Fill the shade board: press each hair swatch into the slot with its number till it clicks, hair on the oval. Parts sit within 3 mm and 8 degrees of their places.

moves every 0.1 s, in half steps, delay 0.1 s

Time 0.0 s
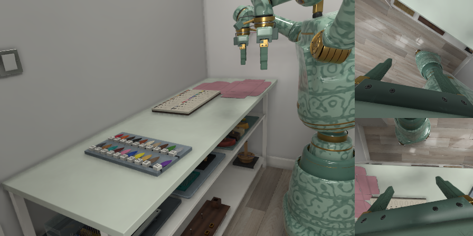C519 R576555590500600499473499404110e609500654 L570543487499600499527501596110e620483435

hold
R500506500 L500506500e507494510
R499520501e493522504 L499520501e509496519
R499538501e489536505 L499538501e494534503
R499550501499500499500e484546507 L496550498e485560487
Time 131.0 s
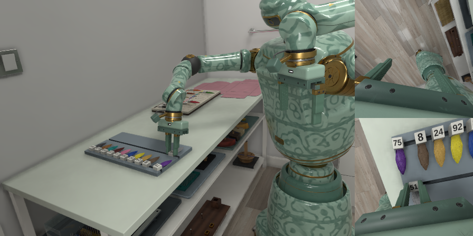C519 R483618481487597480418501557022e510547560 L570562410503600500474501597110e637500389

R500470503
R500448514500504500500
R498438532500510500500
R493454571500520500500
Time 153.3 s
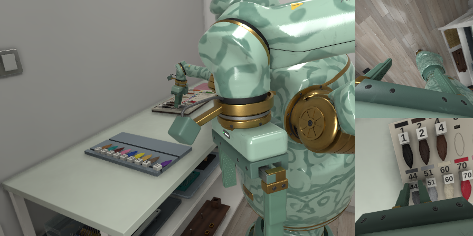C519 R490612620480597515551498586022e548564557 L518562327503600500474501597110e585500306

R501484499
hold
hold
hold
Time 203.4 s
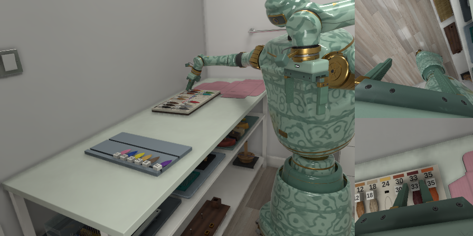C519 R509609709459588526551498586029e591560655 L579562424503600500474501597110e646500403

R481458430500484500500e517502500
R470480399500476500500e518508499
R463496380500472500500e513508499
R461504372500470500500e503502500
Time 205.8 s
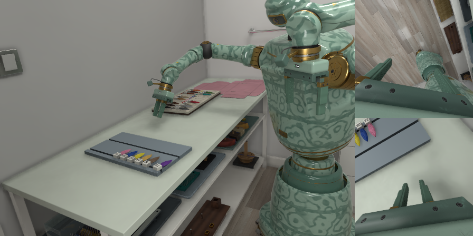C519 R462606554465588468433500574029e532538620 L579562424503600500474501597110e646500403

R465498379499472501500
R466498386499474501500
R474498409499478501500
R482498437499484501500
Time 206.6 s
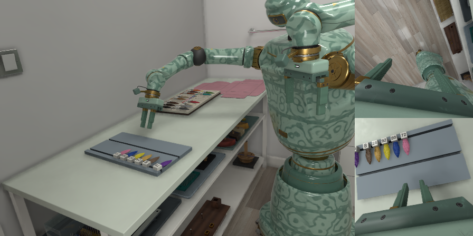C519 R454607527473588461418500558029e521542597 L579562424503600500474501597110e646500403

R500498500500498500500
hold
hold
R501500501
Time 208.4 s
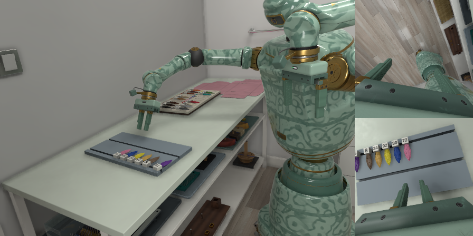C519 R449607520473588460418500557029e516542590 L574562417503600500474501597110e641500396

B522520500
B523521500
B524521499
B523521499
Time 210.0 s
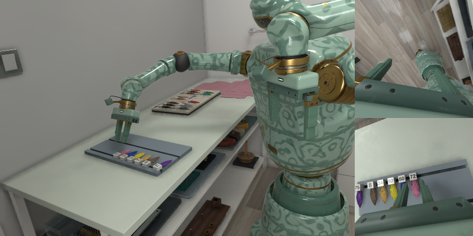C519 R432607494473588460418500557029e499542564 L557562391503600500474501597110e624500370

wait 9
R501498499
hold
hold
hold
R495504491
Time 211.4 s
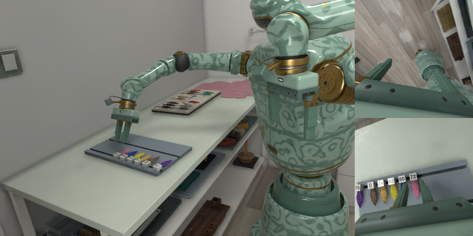C519 R432607494473588460418500557029e499542564 L557562391503600500474501597110e624500370

R488510481
R482522470500502500500
R482530467
R486534477
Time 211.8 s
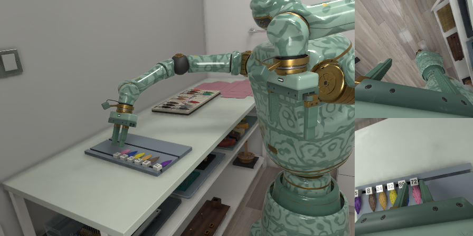C519 R429611489473588461418501558029e497546556 L557562391503600500474501597110e624500370

R495532491
R500526500
R501520501
hold
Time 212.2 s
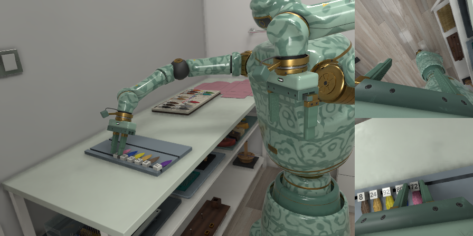C519 R428617488473588461418500558029e497550554 L557562391503600500474501597110e624500370

R500502500
hold
hold
R501498501500500500471
hold
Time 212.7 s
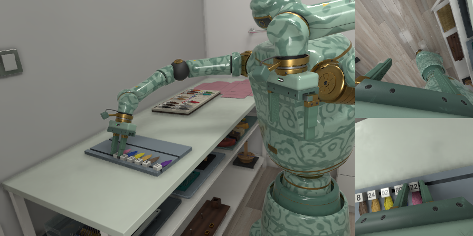C519 R428618488473588461418500558022e497550554 L557562391503600500474501597110e624500370

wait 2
R501496499
R501484499
R503468503
R507448519500504500500
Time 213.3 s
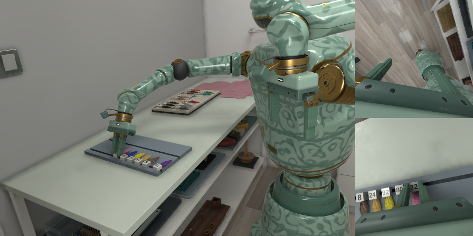C519 R428616487473588461418500558022e497548555 L557562391503600500474501597110e624500370

R513438540500510500500
R526456577500520500500
R537482611500526500500
R542496628500530500500
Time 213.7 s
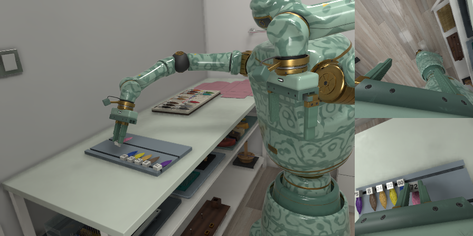C519 R432606499468588464425500566022e501540571 L557562391503600500474501597110e624500370

R543500630500532497500
R545500628500532497500
R546500627501530499500
R548500626501530499500e574498590
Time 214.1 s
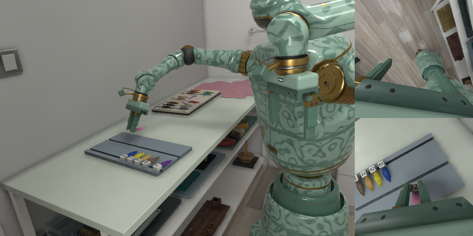C519 R441605526461587471441500581022e514538594 L557562391503600500474501597110e624500370

R549500627501532499500
R552498627500532500500
R555500624499532499500
R556500623500532497500
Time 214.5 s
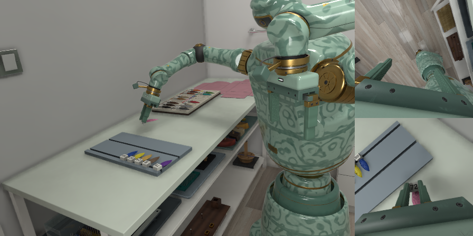C519 R451605552455587481461500592022e532542611 L557562391503600500474501597110e624500370

R558500625501532499500
R559500623501530499500
R561500622501530499500
R561500622501532499500
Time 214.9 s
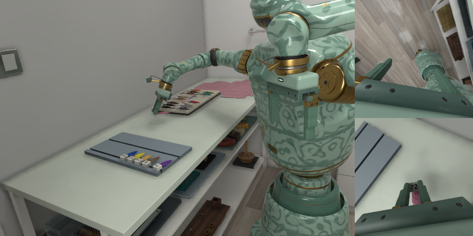C519 R463604578452587491482501598022e554552621 L557562391503600500474501597110e624500370

R563500622501532499500
R566500622501532499500e595544507
R568500621501532499500e595540501
R569498619500530500500e586528495
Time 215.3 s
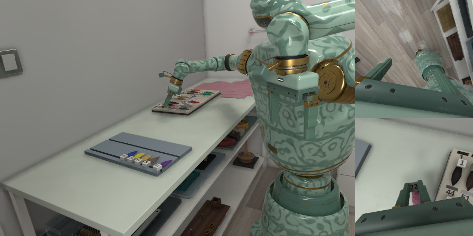C519 R477604603452587502505500600022e574562623 L557562391503600500474501597110e624500370

R572498619500530500500e579520491
R573500618500532497500e572514489
R573500618500532497500e565510488
R575500616501530499500e556510486
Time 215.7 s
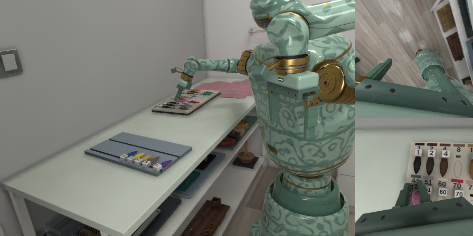C519 R492604627454588512527501596022e590565620 L557562391503600500474501597110e624500370

R576500615501530499500e553508486
R574502607500530500500e543506487
R563508592500526500500e531504489
R541518560501516499500e519506491
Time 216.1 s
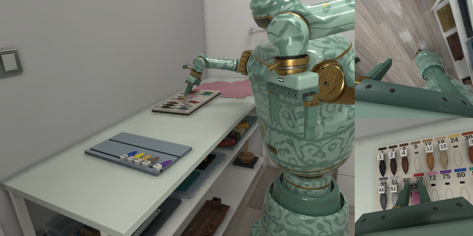C519 R507604650457588522547501588022e599567617 L557562391503600500474501597110e624500370

R520526530501508499500
R507518510
hold
R500500500
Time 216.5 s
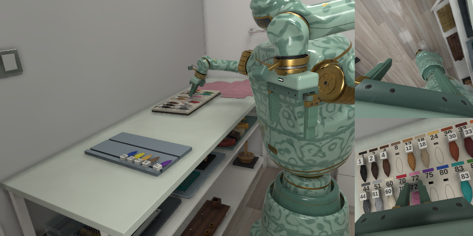C519 R511608656459588525552500586022e601568617 L557562391503600500474501597110e624500370

hold
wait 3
R501502501
R503504503501500499500
R501506504
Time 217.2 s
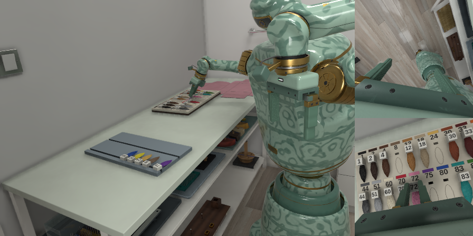C519 R511608657459588525552500586022e600568617 L557562391503600500474501597110e624500370

R501506504503500500500
hold
hold
hold
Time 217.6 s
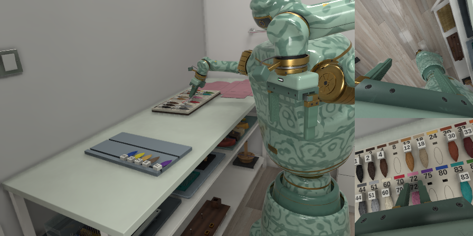C519 R511609657459588526552498586022e601568617 L557562391503600500474501597110e624500370

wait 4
R500504500
R500510500500500497500
R503514500
R501514499
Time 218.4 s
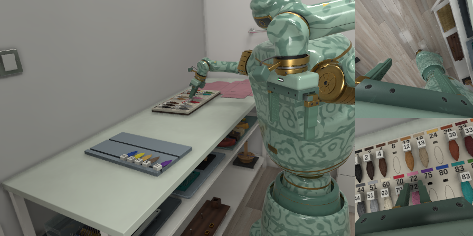C519 R512611657460588526552498586022e600568617 L557562391503600500474501597110e624500370

R500516500
R500520500
R500526500
R500534500e497522494
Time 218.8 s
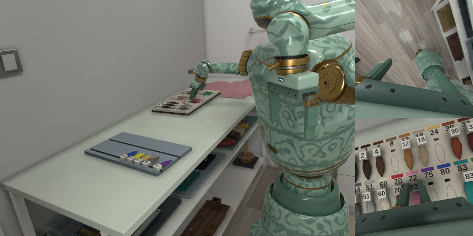C519 R512613657460588527552498586022e600569616 L557562391503600500474501597110e624500370

R500534500e499516496
R500534500499502499500e502512496
Re502512496
hold
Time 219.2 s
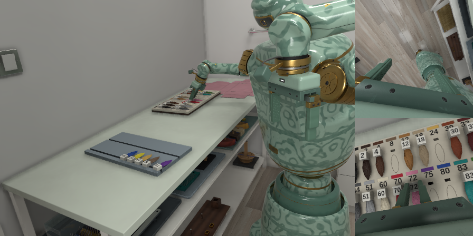C519 R512614657459587527552498586022e600570616 L557563390503600500474501597110e624500370

R500532500
R500524500
R500514500
R500504500
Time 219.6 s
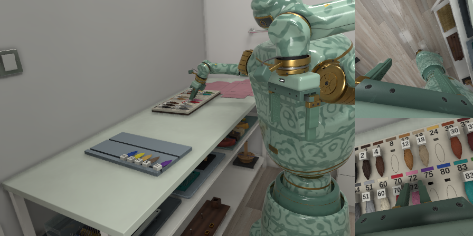C519 R512614657459587527552498586022e600570616 L557562391503600500474501597110e624500370

R500496500
R500494500
hold
hold
R500494497499500499510
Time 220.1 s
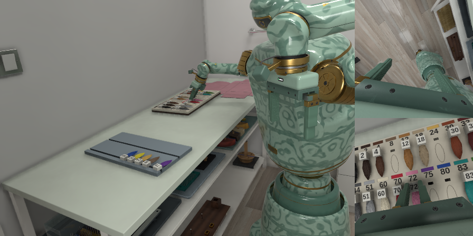C519 R512614657460588526552498586022e601570616 L557562391503600500474501597110e624500370

R501494499500500497507
R501498499
hold
R501494501
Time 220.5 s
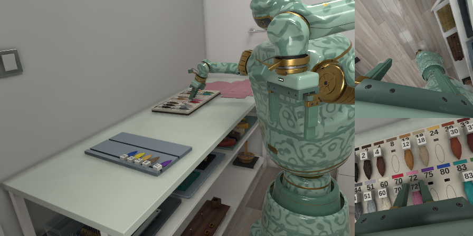C519 R511613657460588526552498586029e600569616 L557562391503600500474501597110e624500370

R503478500
R495462489500498500500
R479450473499492501500e490486507
R460458447500484500500e479490509
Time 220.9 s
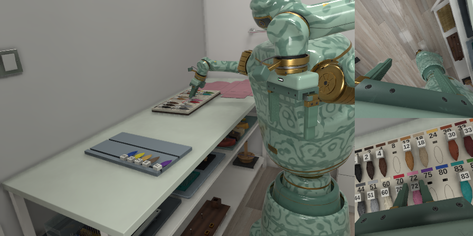C519 R511607656460588526551498586029e600566617 L557562391503600500474501597110e624500370

R438478418500476500500e467494512
R428498401500472500500e457494513
R423502396500472500500e450492514
R425502395500472500500e442490514
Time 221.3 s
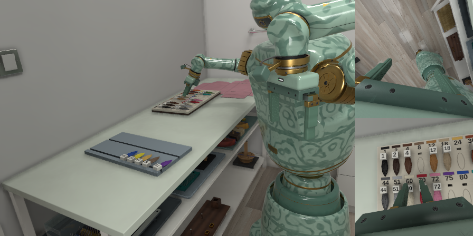C519 R497604638456588519535498594029e591565620 L557562391503600500474501597110e624500370

R428502392499470501500e437488513
R429502391499470501500e432488510
R434502389499470501500e426484507
R435500388499468501500e421478504
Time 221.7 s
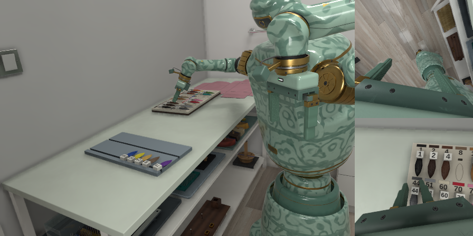C519 R482605615453588509515498599029e576562622 L557562391503600500474501597110e624500370

R439500387500468500500e418470501
R441500385500470500500e415468495
R444500385499470501500
R446500383499470501500
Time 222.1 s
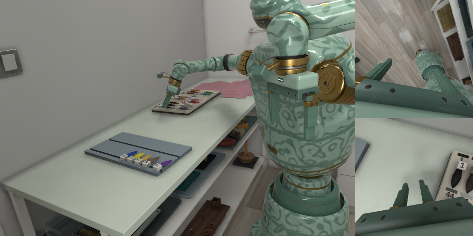C519 R469605591453588498492498600029e558555622 L557562391503600500474501597110e624500370

R449500380499470501500
R452500380499470501500
R455500380500468500500
R458500380500468500500
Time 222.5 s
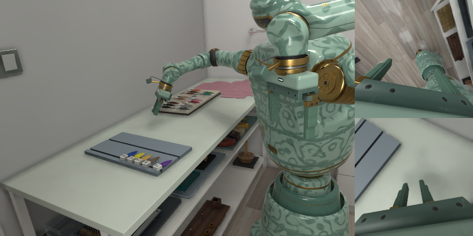C519 R458606566454588487470499596029e538545614 L557562391503600500474501597110e624500370

R461500377499468501500e414464441
R465500376499470501500
R468498373499470501500
R471500373499470501500
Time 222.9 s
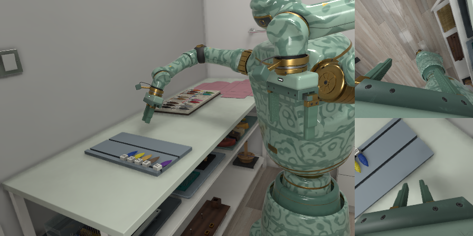C519 R450606539459588477450499586029e520539600 L557562391503600500474501597110e624499370

R474500373499470501500
R475498372499470501500
R476498373497470500500e442498407
R478500378497470500500
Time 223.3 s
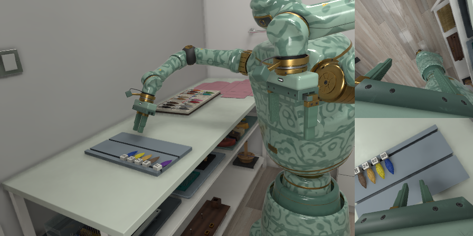C519 R445607512465588468432499573029e506539582 L557562391503600500474501597110e624500370

R480498386499472501500
R484496408499478501500
R489498439499486501500
R494498467499492501500
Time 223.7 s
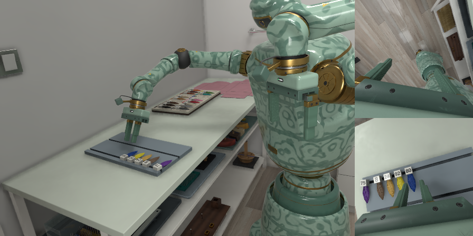C519 R441607491472588462420500560029e500540566 L557562391503600500474501597110e624500370

hold
hold
hold
hold
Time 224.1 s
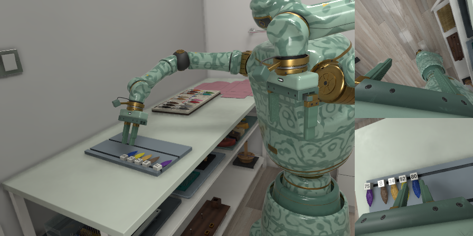C519 R441607488472588461419500558029e499541565 L557562391503600500474501597110e624500370

hold
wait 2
R495504491
R486510483
R479522473
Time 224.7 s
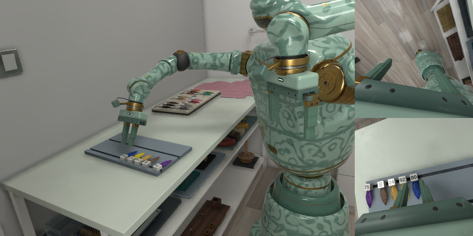C519 R439608486472588461419500558029e499542562 L557562391503600500474501597110e624500370

R477530470
R484532480
R493532493
R500526500
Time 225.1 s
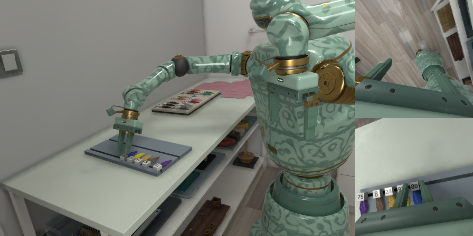C519 R436615482473588461419500558029e497547556 L557562391503600500474501597110e624500370

R501520501
hold
hold
hold
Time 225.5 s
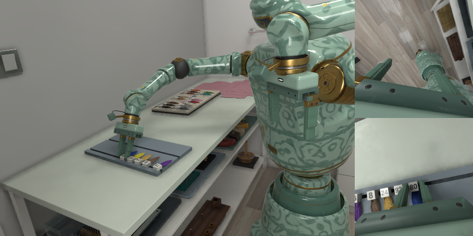C519 R436618482472588461419500558029e497548556 L557562391503600500474501597110e624500370

R500498500500500500471
hold
hold
R503500500
R503498500
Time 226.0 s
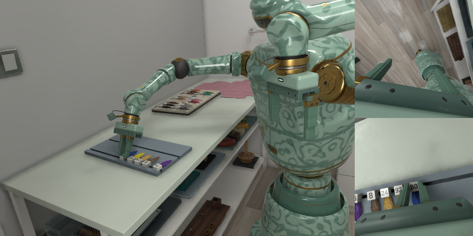C519 R436618482472588461419500558022e497548555 L557562391503600500474501597110e624500370

R501486501
R501468504
R505446517500502500500
R509436538500508500500
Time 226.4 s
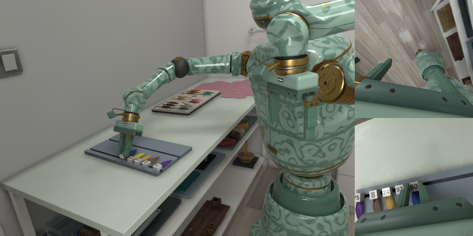C519 R436614483472588461419500558022e497545558 L557562391503600500474501597110e624500370

R518456577500516500500
R524484612500522500500
R526498629499526499500e542482609
R528498631500526497500e550484602
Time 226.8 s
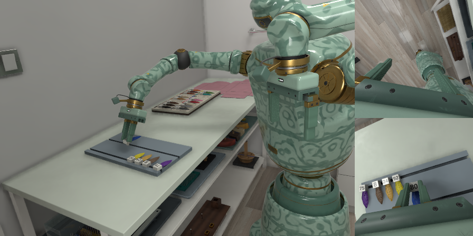C519 R440606500467587465427499568022e504539577 L557562391503600500474501597110e624500370

R532498630501526499500
R533498631501526499500
R533500631500528500500
R535500630501528499500
